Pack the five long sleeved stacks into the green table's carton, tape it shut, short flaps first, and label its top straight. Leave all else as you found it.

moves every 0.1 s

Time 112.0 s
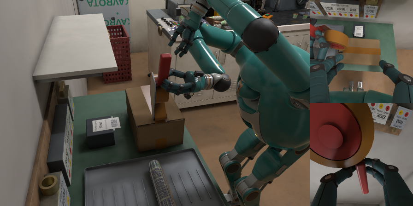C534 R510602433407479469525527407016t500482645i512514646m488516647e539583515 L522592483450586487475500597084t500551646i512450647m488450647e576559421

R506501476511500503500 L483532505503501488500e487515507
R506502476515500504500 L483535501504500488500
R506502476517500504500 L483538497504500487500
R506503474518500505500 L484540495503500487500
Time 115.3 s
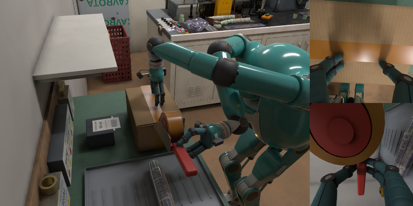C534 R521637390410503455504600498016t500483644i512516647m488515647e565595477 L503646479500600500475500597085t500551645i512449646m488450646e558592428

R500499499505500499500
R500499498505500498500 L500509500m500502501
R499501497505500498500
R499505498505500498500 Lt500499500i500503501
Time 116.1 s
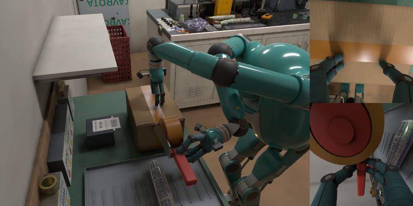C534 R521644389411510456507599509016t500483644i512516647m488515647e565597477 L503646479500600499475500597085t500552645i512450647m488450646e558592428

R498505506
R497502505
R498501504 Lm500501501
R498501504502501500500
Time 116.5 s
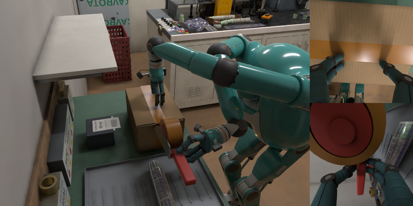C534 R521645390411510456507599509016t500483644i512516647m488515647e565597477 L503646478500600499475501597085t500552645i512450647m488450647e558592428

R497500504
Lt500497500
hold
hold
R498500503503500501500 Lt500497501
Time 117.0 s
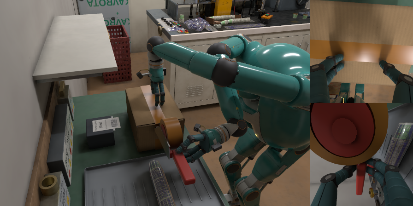C534 R520645390411510456507599510016t500483644i512517647m488515647e564597477 L503646479500600499475501597084t500552645i512450647m488450647e558592428

R498501503504500501500
R498507503503501501500e504501497
R498513503 Li500502500
R498517503
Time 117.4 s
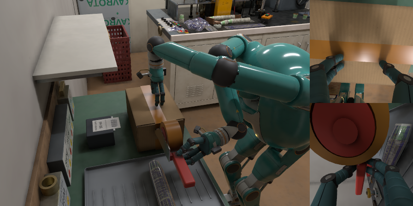C534 R521648390411511456506599512016t500483644i512517647m488515647e565598476 L503646479500600500475500597084t500552646i512450647m488450647e558592428

R498515504500500500500
R498505504497500499500 Lt500497500m500500501
R497494505493501498500
R497484506488501497500 L500510501
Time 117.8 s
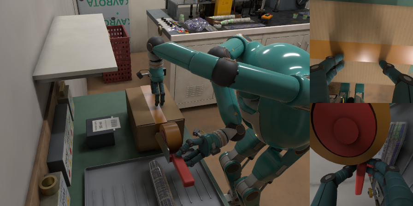C534 R520649391411509456508600503016t500483644i512517647m488515647e564600476 L503646479500600500475500597084t500551645i512450647m488450647e558592428

R497480507485500496500i500476489
R496477509484500496500
R497476510484500496500 Lm500501501
R497477511483500496500e490487512
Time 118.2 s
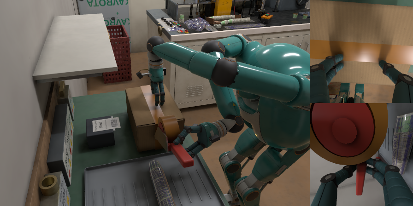C534 R519640395411503454515596478016t500483644i512517647m488515647e560596481 L503646479500600500475500597084t500551645i512450647m488449647e558592428

R496479512483500496500e490490511
R496481513484500496500e490490512 Lm500502501
R496483512486500497500e489493513
R497486509490500498500e493494509
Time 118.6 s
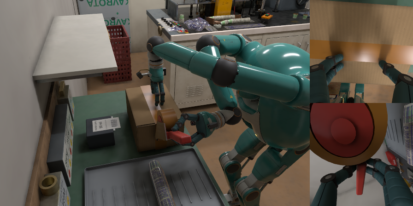C534 R518632401411497455520588456016t500483644i512517647m488515646e555592486 L503646479500600500475500597084t500551645i512450647m488449647e558592428

R497493506494500499500e496496505 Lt500498501
R499496503497500500500e499498502
R499498502499500500500e499499501 Lm500503501
Re499498501
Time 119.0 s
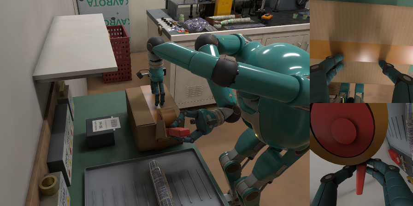C534 R518630402411496455521585452016t500483644i512517647m488515646e554591488 L503646479500600500475500597084t500551646i512450647m488449647e558592428

R498499501500500500500
hold
R499500500 L500510500
Lt500499500
hold
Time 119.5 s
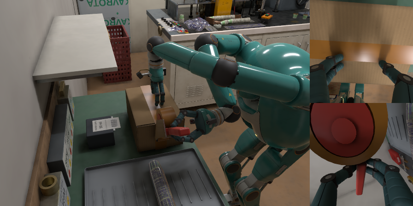C534 R517630402411496455521585451016t500483644i512517647m488515646e554591488 L503646479500600500475500597084t500551646i512450647m488449647e558592428

hold
Lm500503501
hold
R499501500
hold
Lm500504501
hold
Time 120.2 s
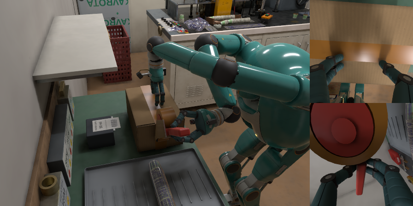C534 R517630402411496455521585451016t500483644i512517647m488515646e554591488 L503646479500600500475500597084t500551646i512450646m488450647e558592428

Lt500499500
hold
Re493507505
Re489514506 Li500501501
R499497499e491512505
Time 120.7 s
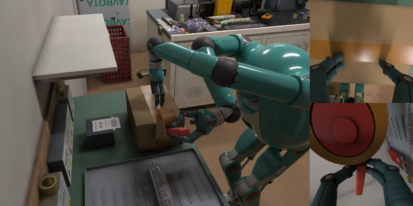C534 R517631402411496455521585451016t500483644i512517647m488515646e551594490 L503646479500600500475500597084t500551645i512451647m488450647e558592428

R500489497e497501503
R500484496t500522491i500476489e501492502
R500478496499500500500e503488501
R500477497e503488501
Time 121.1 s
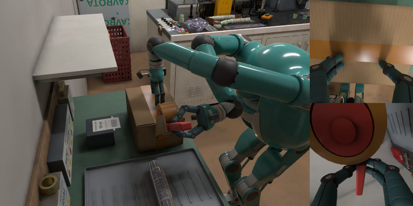C534 R518623401411495455521584450016t500483645i512517647m488514646e551593491 L503646479500600499475501597084t500551645i512450647m488450647e558592428

R499480498499500500500e502489502
R499485499 Lm500504500
hold
R499497500500500501500
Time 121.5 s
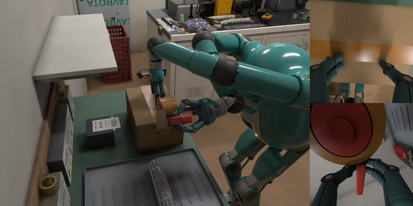C534 R518618400411495455521584449016t500482645i512516647m488514646e551590491 L503646479500600499475501597084t500551645i512450647m488450646e558592428

hold
Li500500501
L500504500501500501500t500492500i500507500m500508500
L502491500501498504500t500488500i500512500m500513500
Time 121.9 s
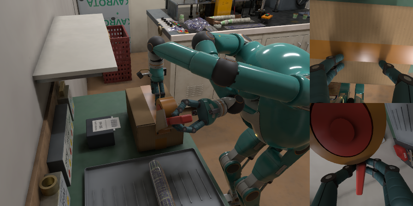C534 R518618400411494455521583449016t500482645i512516647m488514646e551590491 L503646479499600499475500597078t500548645i512452647m488453646e558592428

L505474499501495508500m500513500
L510454498500493512500t500493500i500512500m500512500
R501494500500500500500 L515447497500492513500t500494500i500512500m500512500
R498482501499500500500 L517446495500492514500t500489500i500512500m500512500
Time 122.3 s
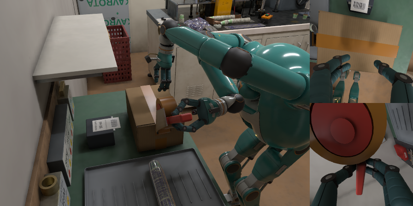C534 R518616400411494455521583448016t500482645i512516647m488514646e551589492 L507626478481598499466495594052t500537645i512468647m488468647e563580420

R494470505497501500500m500478489 L519447494499492514500t500488500i500511500m500510500
R491462514495502501500 L520448494499492513500t500489500i500505500m500505500
R490464525495502500500e493477524 L521449493499492513500t500495500i500504500m500504500
R488474539495501500500e487478535 L521449493499492513500m500502500
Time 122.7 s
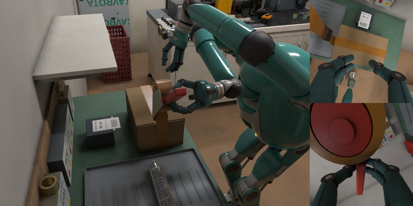C534 R514601408410491458520579441016t500482645i512516647m488514646e549582499 L516604474462592494457488589033t500526645i512475647m488476646e573566414

R487486549496500500500e482484543 L521449493500492513500t500488496i500511497m500510497e527470494
R485494553497500499500e481489547 L520450491501490512500t500497499i500502499m500502499e527472495
R486496553497500499500e484491548 L519454487503488510500t500500501i500499500m500499500
R487496553496500499500e487493549 L517463481507485506500m500496502
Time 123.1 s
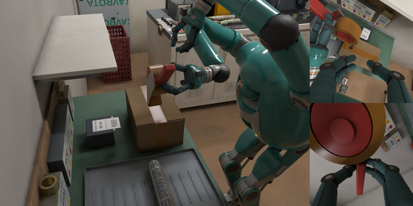C534 R509598428410489458521575437016t500482645i512516647m488514646e542576518 L523585471449585490448478582025t500521644i512480646m488480645e584554411

R486496553496500499500e489497551 L514475475511482502500
R486496552496501499500e492497553 L510485472514481499500t500501500
R486497552495501499500e495500553 L506494471515481496500
R487495552492500498500e499502554 L505498471516482495500
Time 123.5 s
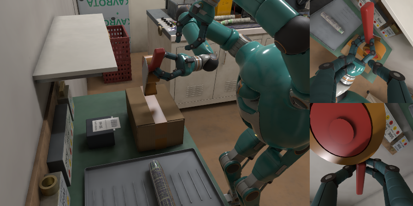C534 R503597451410488459522570431016t500482645i512516647m488514646e538575541 L528577459452587493428465559030t500524646i512477646m488477647e590553402

R487496553488500497500e501507555 L503501472517482495500
R487496552484500496500e503512554 L501504475517481495500
R487497552481500495500e506516552 L498508478517481494500
R487496552478500495500e510516552 L495511481517481494500
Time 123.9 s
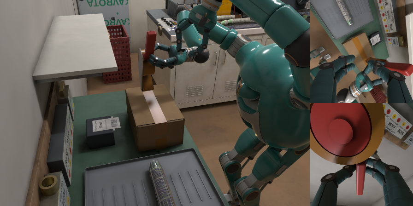C534 R497595477409483463526546415016t500482645i512516647m488514646e539580565 L528579447460591505411460523030t500524645i512477646m488477647e593557391

R487497552477500494500e514518551 L492514484517481495500
R487496552476501494500e518515549 L489518488517481495500
R487497552476501494500 L487520491517481495500
R487500552476500494500t500524489m500479490 L486522493517482495500
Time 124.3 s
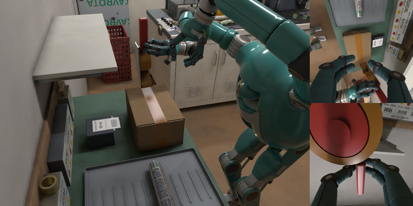C534 R491594500407479470528511405016t500482645i512515646m488514646e547587587 L523587443464591518407466486030t500524645i512477646m488477647e593562384

R487504552477500494500 L485523495516483494500
R487509551477500495500 L484524497516482492500
R487513550477500495500 L483524498516481491500
R488518548478500495500 L484524498516481489500
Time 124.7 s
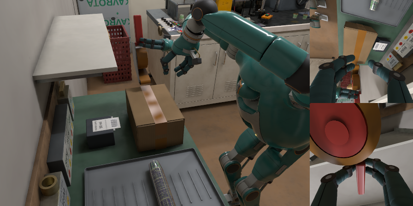C534 R486599522405478478528476407016t500482645i512515646m488514646e559593603 L516597442468590531412484455030t500524645i512477646m488477647e591569380

R488521547479500495500 L485523498516482487500
R488525546479500494500 L487523499515483484500
R488526546479501494500 L488521500514484483500
R489526546480501495500i500480491 L489520500514485482500
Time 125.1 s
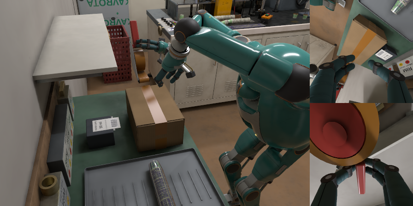C534 R481610543403480485524447419016t500481646i512514646m488514646e571596612 L511606442480588544426517434030t500524645i512477646m488477647e586575379

R489526545480500495500 L489519500514486481500
R489529543480500495500 L490519500513486481500
R491533541482500495500 L490519500513486481500
R493538537485500496500 L490520500513486480500
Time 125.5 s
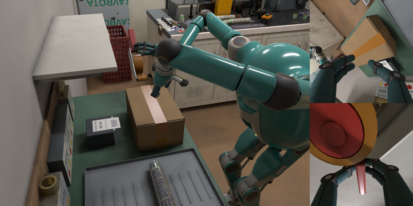C534 R476623561402483490520426436016t500481646i512514646m488514646e577597615 L506615442494581559451549428030t500524645i512477646m488477647e579582381

R495542532487500497500 L490520501513486480500
R497546525490501498500 L490520500513486481500e489518503
R499544519493501498500 L490519500513486481500e491518502
R501535513495500499500e487507495 L490519500514486481500
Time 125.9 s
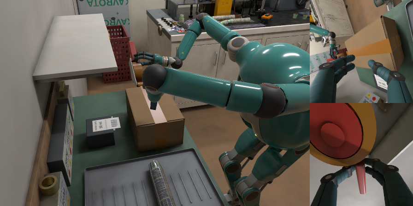C534 R475643572401485492517418446016t500481646i512513646m488514646e574601615 L502623443503568573484573433030t500524645i512477646m488477647e574590383

R501523508497500499500 L491520501514486481500
R500508503t500526488i500482492m500480491 L491519500513486481500
L491520500513486481500
L492518501512487482500
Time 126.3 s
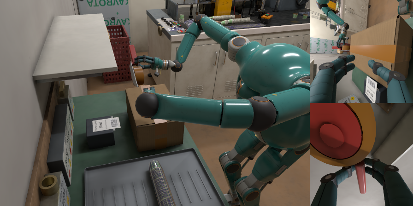C534 R476647573401485492517417447016t500481646i512513646m488514646e571603614 L498631443503551586520584450030t500524645i512477646m488477647e571601383

R500499500499500500500 L494516500510489485500
L495511500507492489500
L497507500505495493500
hold
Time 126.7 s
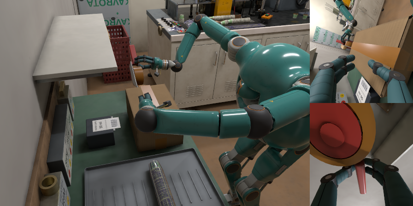C534 R476647573401485492517417447016t500481646i512513646m488514646e571603614 L496635443501542591537584461030t500524645i512477646m488477647e570607382

hold
hold
hold
L500500500500499500500
hold
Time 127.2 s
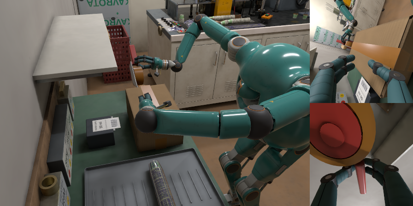C534 R476647573401485492517417447016t500481646i512513646m488514646e571603614 L496635444501542591537584461030t500524645i512477646m488477647e570607382

R501499499
hold
hold
R500498500
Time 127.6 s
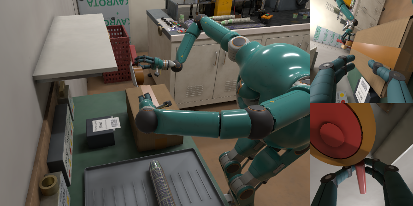C534 R476647573401485492517417447016t500481646i512513646m488514646e571603614 L496635444500542591538584461030t500524645i512477646m488477647e570607382

B507500500
B520501500
Rt500527487i500483493m500481492 B535502501
B548503501
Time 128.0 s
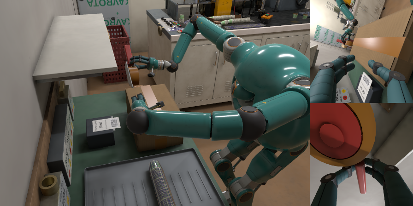C534 R466646570402485492517417447016t500481646i512513646m488514646e564602612 L487635441500542591537584461030t500524645i512477646m488477647e563607380

B555504501
B556504500
B551503500
B541502501
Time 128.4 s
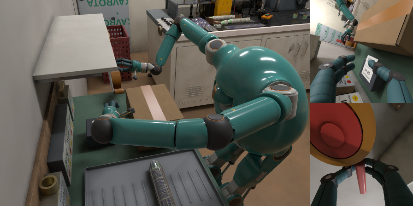C534 R443647563401485492517417447016t500481646i512513646m488514646e541603605 L463635433500542591538584461030t500524645i512477646m488477647e541607373

B526502501
B510501500
hold
hold
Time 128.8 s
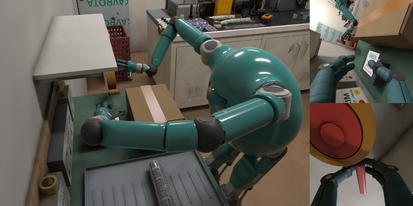C534 R439646561402484492517417447016t500481646i512514646m488514646e534603602 L460635432500542591538584461030t500524645i512477646m488477647e534607370

hold
hold
hold
hold
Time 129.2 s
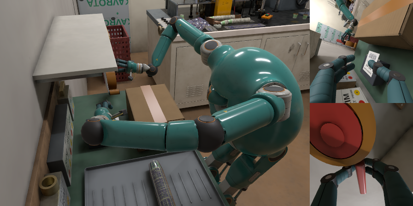C534 R439647561401485492517417447016t500481646i512514646m488514646e535603602 L460635432500542591538584461030t500524645i512477646m488477647e535607371

hold
hold
hold
R502502499497503497500
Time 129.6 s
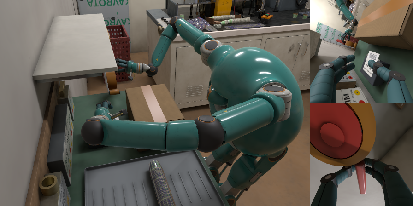C534 R439647562401485492517417447016t500481646i512514646m488514646e535603602 L460635432500542591538584461030t500524645i512477646m488477647e534607370

R504504499494507494500
R505507497491511491500
R506510497489514488500
R507511496488515486500
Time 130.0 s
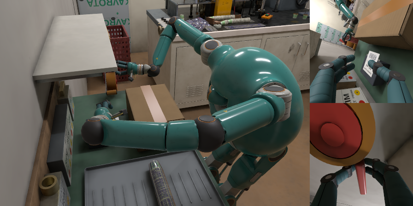C534 R442651561401500511495409458016t500481646i512513646m488514646e533603601 L460635432500542591538584461030t500524645i512477646m488477647e534607370

R507512497487516486500t500527486i500484493m500481492
R507512497487516486500
R507512497487516485500
R506511496487517485500
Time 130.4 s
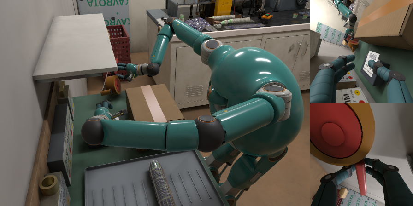C534 R445657560409525532468407481016t500481646i512514646m488514646e527602598 L460635432500542591538584461030t500524645i512477646m488477647e534607370

R504510496488517486500
R499507494491518486500
R494505492493519485500e474494476
R491503490493519484500
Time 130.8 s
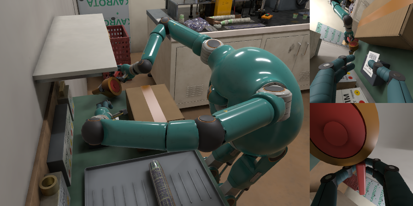C534 R445660558425545548449414502016t500482645i512515646m488514646e518601590 L460635432500542591538584461030t500524645i512477646m488477647e534607370

R491502490493519485500
R492503491493519485500
R492504492492519486500
R492505492491519487500
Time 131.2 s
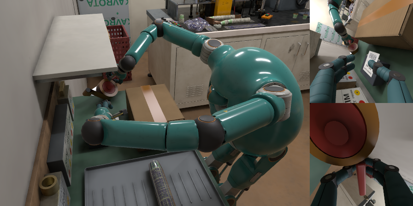C534 R441663554457568559435431531016t500482645i512515646m488515646e508601579 L460635432500542591538584461030t500524645i512477646m488477647e534607370

R492505492490519488500
R493506492489519488500i500481492
R493507492488519489500
R494508492487519490500
